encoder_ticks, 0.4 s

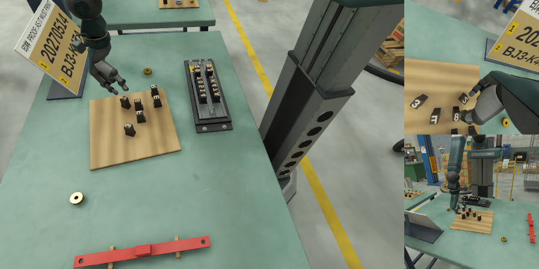R joints 4 76 71 33 34, 604 -3 85, -48 37 -80, 63 -49 -60, 24, tips 15 20 125, 15 74 125, 6 43 74. Torso joints 930. Base. Camera 508 550 555, -18 -57 -80, -97 25 4
2090,2916,2854,2420,2434,24,15,20,125,15,74,125,6,43,74,930,0,0,2048

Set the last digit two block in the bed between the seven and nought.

2090,2980,2798,2413,2434,24,15,20,125,15,74,125,6,43,74,930,0,0,2048
